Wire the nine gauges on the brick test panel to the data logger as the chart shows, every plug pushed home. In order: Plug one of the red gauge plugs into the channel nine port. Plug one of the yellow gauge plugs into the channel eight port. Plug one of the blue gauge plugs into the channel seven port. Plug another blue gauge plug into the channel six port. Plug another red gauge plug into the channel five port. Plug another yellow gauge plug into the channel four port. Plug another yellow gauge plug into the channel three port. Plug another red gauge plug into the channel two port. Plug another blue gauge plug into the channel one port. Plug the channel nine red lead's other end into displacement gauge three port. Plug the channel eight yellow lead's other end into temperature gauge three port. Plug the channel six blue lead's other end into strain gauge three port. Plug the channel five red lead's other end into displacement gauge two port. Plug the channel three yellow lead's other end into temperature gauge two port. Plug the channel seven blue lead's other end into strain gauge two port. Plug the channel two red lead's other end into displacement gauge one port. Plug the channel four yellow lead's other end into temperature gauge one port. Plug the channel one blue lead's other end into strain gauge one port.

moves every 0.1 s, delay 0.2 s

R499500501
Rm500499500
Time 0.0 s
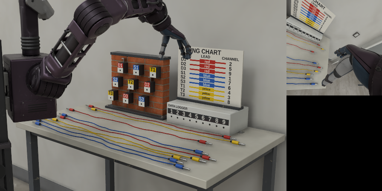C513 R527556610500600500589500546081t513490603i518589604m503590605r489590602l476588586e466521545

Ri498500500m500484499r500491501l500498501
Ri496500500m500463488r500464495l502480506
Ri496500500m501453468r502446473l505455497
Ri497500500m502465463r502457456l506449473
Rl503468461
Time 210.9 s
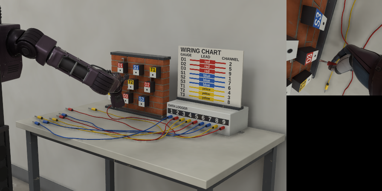C513 R466634761474536590538589476002t513529604i513550605m506538553r492536547l482535543e458588662

Rt501507498i500492497
hold
hold
R500499501500500500500t501508497i500492497
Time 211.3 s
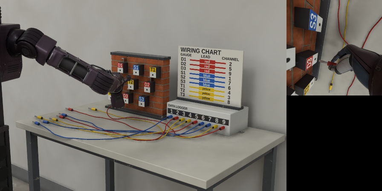C513 R467634762478535591532591473002t513529604i514550605m506538553r492536547l482535543e457588663

R501499503499501501500
R502499505498503502500
R502499506498503502500
R502499506498503502500
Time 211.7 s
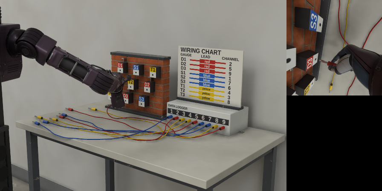C513 R467634762478536591532591472003t513528604i513550605m506538553r492536547l482535543e457588663

R502499505
R502499505
R503499504
R503499504
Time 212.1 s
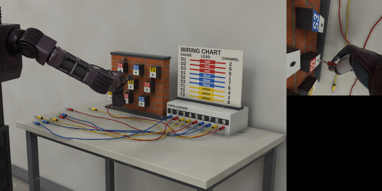C513 R469634764481537591528591469003t513528604i513550605m506538553r492536547l482535543e457589667

R503499504
hold
hold
hold
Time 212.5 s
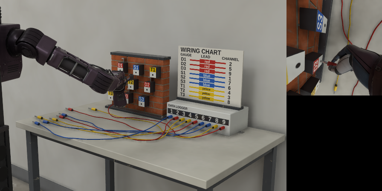C513 R470634766481537591528591469003t513528604i513550605m506538553r492536547l482535543e456589669

R501499502
R503499504t502511497i502490497
R504499506t502512497
R504499506t503513496i502488496
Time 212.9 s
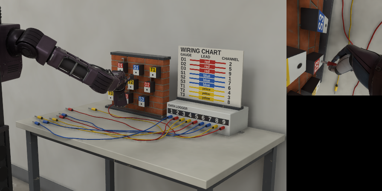C513 R470634767481537591528591469003t513528604i513550605m506538553r492536547l482535543e456589669

R504499507t504515495i502485494
R504499507t505517494i503482493
R503500506t505520492i504480491
Rt505522491i504479490
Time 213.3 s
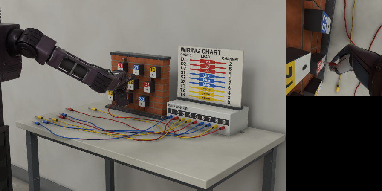C513 R472633768481538591528591469002t512529604i513550605m506538553r492536547l482535543e455588672

Rt507524489i505477488
hold
hold
R499500501t504513496i502488496
R498500498t500499500i500499500
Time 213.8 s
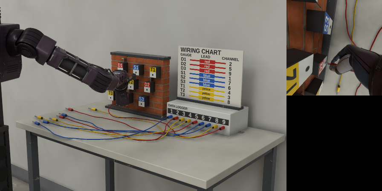C513 R472633769481538591528591468000t511530604i513549605m506538553r492536547l482535543e455588673

R498500498t500497500i500502500
Rt500497500i500503500
hold
R498499499500499499500t500501500i500500499
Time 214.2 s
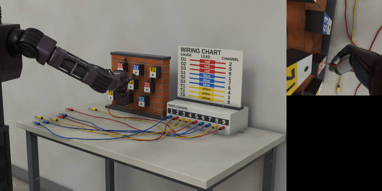C513 R472634768481537591528591469004t511527604i513550605m506538553r492536547l482535543e456588671

R495501497502498497500t500498500i500502500
R492503494504497496500
R492502494504497497500
hold
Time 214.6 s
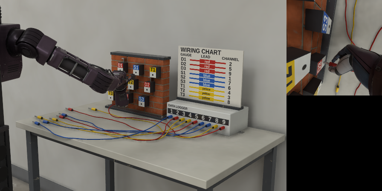C513 R471634768480537591531590470007t512526604i513553605m506538553r492536547l482535543e456589671

hold
Rt501504500i500497500m500499510r500498509l500498507
R499500500
Ri500496500
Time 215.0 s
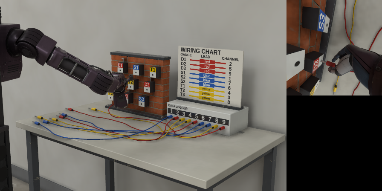C513 R470634766479534591533591474008t512525604i513554605m506537553r492536547l482535543e456589668

R499500500t501498500i500496500
Ri500496500
Rt501506499i500496499
Rt502518495i502488495m500500498r500500498l501500498
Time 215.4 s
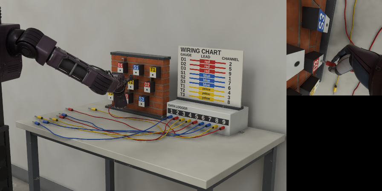C513 R470634766479534591533591473006t512525604i513550605m506537562r492534556l482533550e456589668

Rt503527490i504480490m500500497
Rt503526488i504478488r500500497
Rt503526488i505477488m500500497l501500498
Rt503525489m500500497r500500498
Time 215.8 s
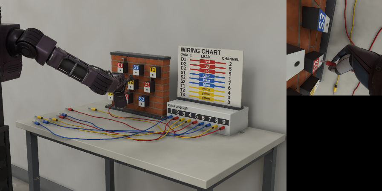C513 R470634766479534591533591474002t512528604i513548605m506537560r492534554l482533548e456589668

Ri504476488r500500498l500500498
Rm500500497r500500498l500500498
hold
Rm500500497r500500498l500500498
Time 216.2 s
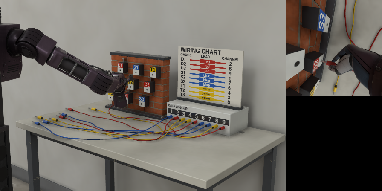C513 R470634766479534591533591474001t512529604i513549605m506537557r492534552l483533546e456589668

hold
hold
R499498499m500501498r500501498l500501499
R499497499
R499497500
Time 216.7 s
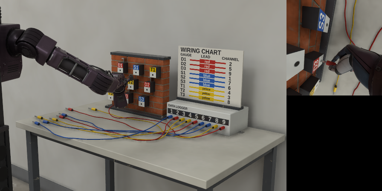C513 R470634766479535591533591473001t512529604i514549605m506537554r492534549l482533544e456590668

R499497501
R500497502r499501499l500501499
R501498503
R502499504
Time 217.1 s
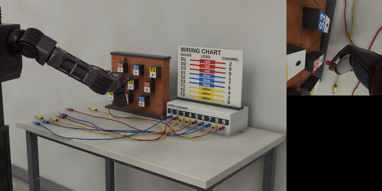C513 R470634766479535591533591473002t512529604i514549605m506538552r492535548l482534543e456589667

R503499505
R504498507
R504498507
R503498505
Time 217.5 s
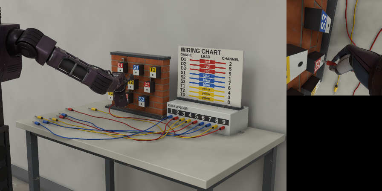C513 R471634767479535591533591473002t512529604i514549605m506538552r491536547l482535543e456589669

hold
R501498503
hold
hold
R499499500t502513496i502487495
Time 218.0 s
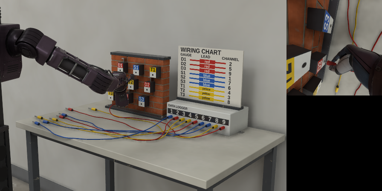C513 R472634768478535591533591473002t511529604i513549605m506538552r491536547l482535543e455589670

R498500498t501500500i500499500
R498500498t500498500i500502500
Rt500497500i500504500
hold
R498499499
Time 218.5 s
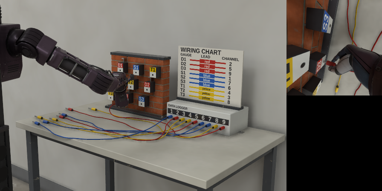C513 R471634768479534591533591473005t512526604i513551605m506538552r491536547l482535543e455589669

R495500496t500499500m500499502r500500501l500499502
R492501492t500499500m500499506r500499503l500499503
R491501489i500501500m500498506r501497504l501498504
R491501489t501499500m500500506r500499505l501499504
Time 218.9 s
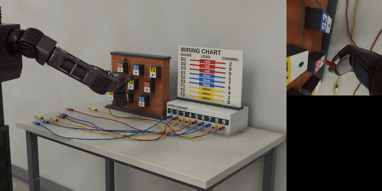C513 R470634767479535591533591473008t512525604i513554605m506537553r491536548l482535543e456589669

R494500493l500500503
Rm499501503r500501503l500500502
R498500500r500500502
Rt500504500i500496500m500500502r500500502l501499502
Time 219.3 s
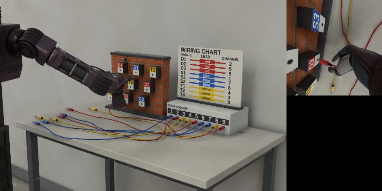C513 R468634764479534591533591473009t512524604i513555605m506537560r491534553l482533548e456590664

Rm500500501
Rt500504500i500496500r500500501l500500501
Rt500504500i500496500
Rt500504500i500496500
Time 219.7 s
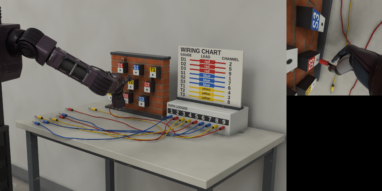C513 R468635764479534591533591473004t513527604i513551605m505537562r492534555l482532550e456590664

Rt500502500i500495500
Rt500499500i501495500
Ri501495500
Ri501495499
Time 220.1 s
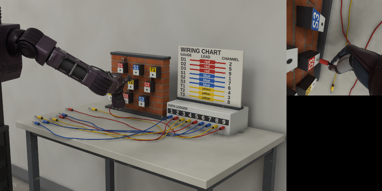C513 R468635764479534591533591474000t513529605i513547606m505537562r492534555l482533550e456590664

Ri501494499
Rt501508498i501494498
Rt501513496i501489495m500500497r500500497l501500498
Rt501513497i501491497
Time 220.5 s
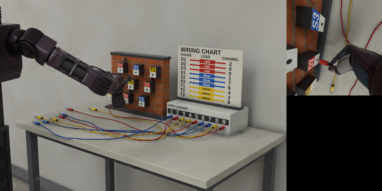C513 R468635764479535591533591473000t512527605i514543605m505537562r492534555l482533550e456590664

Rt501514496i502490496
Ri502490496m500500497r500500498l501500498
Rt501514496r500500498
R500499501m500500497r500500498l500500498
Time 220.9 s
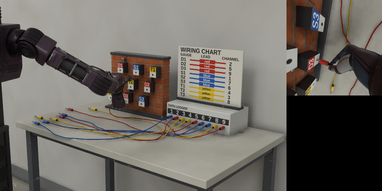C513 R468635764479534591533591474000t512529605i514542605m505537559r492534553l483533548e456590664

R502499503i501488495m500500497r500500498l500500498
R504498506i501487495r500500498
R505498508t502515495i502485493m500500498r500500498l500500498
R506498510t504517494i504482492m500501498r500501498l500501498
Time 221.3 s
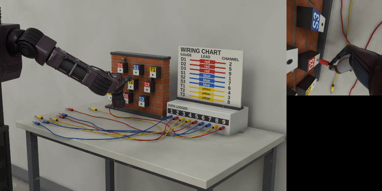C513 R468635764479535591533591473000t511530605i514543605m505537555r492534550l482533545e456590665

R507499511t505519493i504480491
R508498511t506520493i504479490r500501499
R509498512t506520492i504478489r500501499l500501499
R509498511e500496510
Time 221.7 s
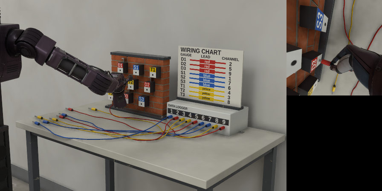C513 R469635766478535591533591473000t509531604i514543605m505538553r492535548l482534543e456590667

R507498509
hold
hold
R501499502i504479490r499501499
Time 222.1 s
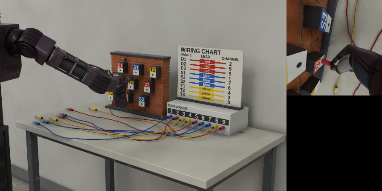C513 R471635767478535591533590473000t508532604i514542605m505538553r492535547l482535543e455589670

R497500498t505513495i502487494m500499502r500500501l500500501
R497500498t504501499i500502499m500500505r500499504l500499503
Rt502492500i497513500m500498507r500499505l501498506
Rt501492501i495514500m500499507r500499504l500499504
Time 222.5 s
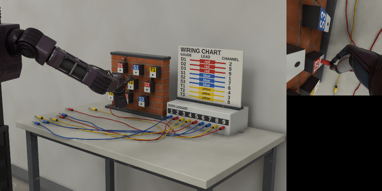C513 R470635767479535591533591473000t511531604i518542605m505537554r492536548l482535543e456589669

Rt501491501i496513500
Rt501496500i499505500r500500502l500500501
Rt500499500l501499502
Ri500499500r500500502
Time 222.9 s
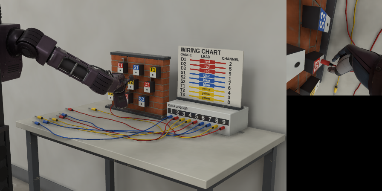C513 R470635767479534591533591473011t512522605i512556605m505536562r492534552l482533548e456589668

R499499497l500500501
R500497494r500500501
R501495490
R501494486
R500493482
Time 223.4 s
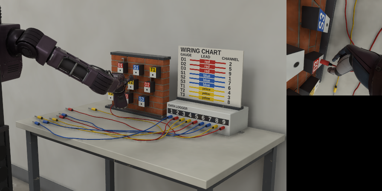C513 R470635766479534591533591473011t512522605i513556605m505536562r492534555l482533550e456589667

R497491480r500499501
R491490482501495496500
R484490489501487488500
R479492498501480482500
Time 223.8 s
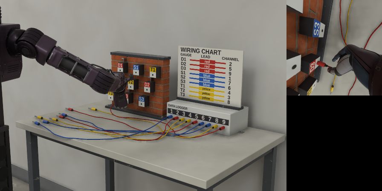C513 R471632760479535591533591473011t512522605i513556605m505536562r492534555l482533550e458587661

R476494506501477480500
R477496512502477480500
R478497514502477479500
R478498516502477479500
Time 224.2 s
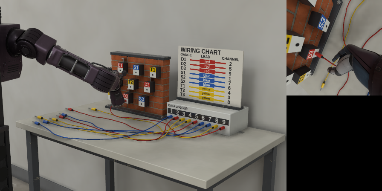C513 R464629758467538586555582485011t512522605i513556605m505536562r492533556l482533550e460585657

R479498517502477479500e499499514
R479500518501477480500
R481500518501477480500
R480501519502477479500
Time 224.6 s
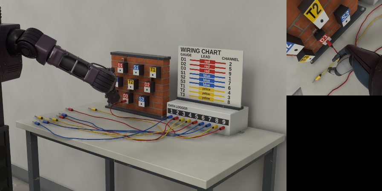C513 R455629763453547575577564508011t512522605i513556605m505536562r492533556l482533550e459586661

R481501519502477479500
R481503520502477479500
R482505520501477479500
R483507520502477480500
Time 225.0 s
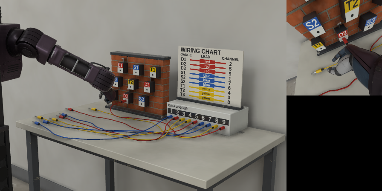C513 R447630770447559561585541534011t512522605i513556605m505536562r492533556l482533550e457586668

R486509520502478480500
R490511517502478480500
R493511514502477479500
R497509509501481483500
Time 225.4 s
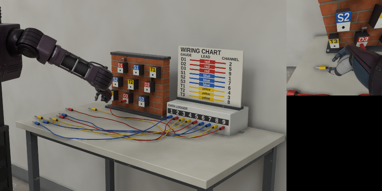C513 R441633777448572547578517560011t512522605i513556605m505536562r492533556l482533550e455587676

R499504504501490490500
hold
hold
R499499499500500500500
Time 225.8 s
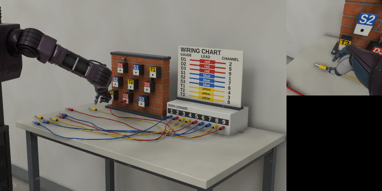C513 R440637781455582536563500578011t512522605i513556605m505536562r492533556l482533550e454585681

hold
hold
R489508507
R481517515
R479522516e483512520
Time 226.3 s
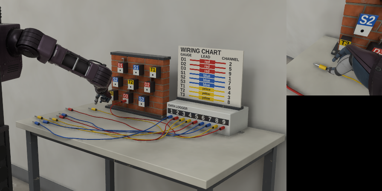C513 R440637781456582537563499578011t512522605i513556605m505536562r492533556l482533550e454586681

R486520512
R493516505
R496513502
R498507500
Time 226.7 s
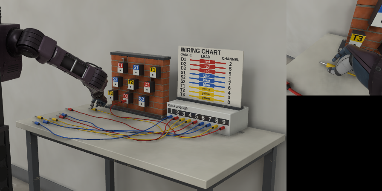C513 R434645786455582537563499578011t512522605i513556605m505536562r492533556l482533550e448589687

hold
hold
Rt500506500i500496500
hold
Rt500506500i501495500
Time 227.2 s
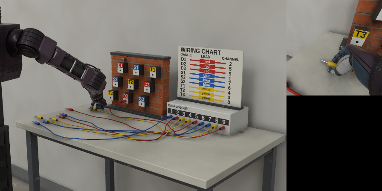C513 R433647786456582537563499578011t513522605i513556605m505536562r492533556l482533550e446591688

Rt499506500i500495500
Rt499506500i500495500
Rt499504498i500497499
Rt500509497i501492497m500500498r500500498l501500499
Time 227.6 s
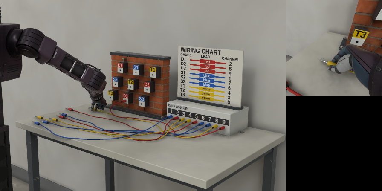C513 R433647786456582537563499578003t513528605i513552606m505536562r492533556l482533550e446591688

Rt501512495i502488495m500500497l501500498
Rt500507498i501493498r500500497
Rt500506498i501495498m500500497l500500498
Rm500500497r500500498l500500498
Rr500500498
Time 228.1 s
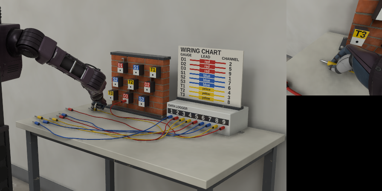C513 R433647786456582537563499578002t513529605i513551605m505536560r492533554l483533548e446591688

Rm500500498r500500498l500501498
Rt500507498i501493498m500501498r500501498
R498494499t500508498i501492498
R498488497499502501500m500501498r500501498l500501499
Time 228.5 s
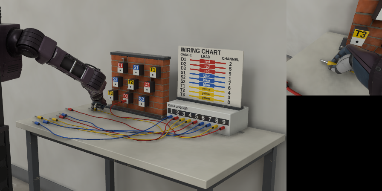C513 R433647786456582537563499578002t513529605i513551605m505536556r492533551l482533545e446591688

R498483495499509508500t501508497m500500498l500501499
R498482493499517515500m500500498r500501498l500501499
R497481492499522519500
R498481491498523521500l500500499
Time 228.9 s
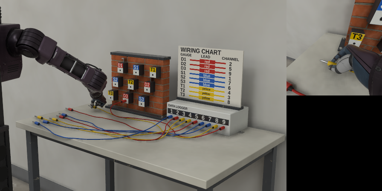C513 R433643785453579539568504573002t513529604i513551605m505537554r492534549l482535544e447591687

R498482490498523521500t501510497i502490496r499501499
R499483488498523521500t501512496i502488495
R500484486498523520500t501514495i502486495e503504487
R501485485498523520500t501516494i502485494e504502487
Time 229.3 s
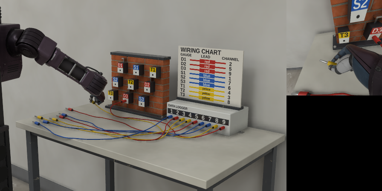C513 R432636782447567552583527549002t513529604i513551605m505537553r492536548l482535543e448594681

R503488484498523520500t502518494i503483494
R505490484499523521500t502518493i503482493
R509495486499523521500t503518493
R513499489498523521500t502512496i502487495
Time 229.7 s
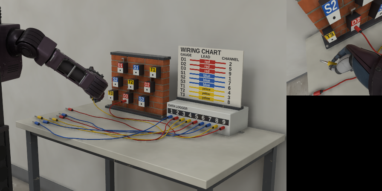C513 R434630777449555566583551522001t513530604i513551605m505537553r491536547l482535543e449595676

R515504495498522520500t501507498i501492498
R515507501498523520500t501508497i501491497
R514509506498523520500t502510496i502489496
R512509509498523520500t502512496i502486495e491505512
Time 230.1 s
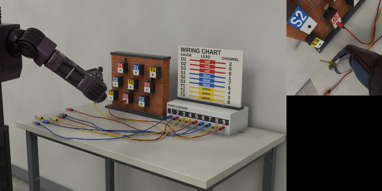C513 R439630774458543580568573497002t513530604i513551605m505537553r491536547l482535543e448598673

R510508510498523520500t502514495i502485494e491504514
R508506510498522519500t502517494i503484494
R504503506499515513500t502518493i503482493
hold
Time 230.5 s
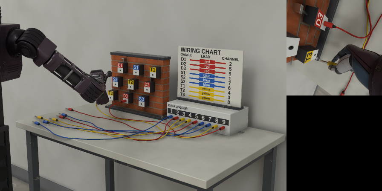C513 R445633778473537589542588477002t513530604i513551605m505537553r491536547l482535543e445600676

Rt502515495i503485494
Rt502509497i502490496m500501499
Rt501507498i501492497
R500499501
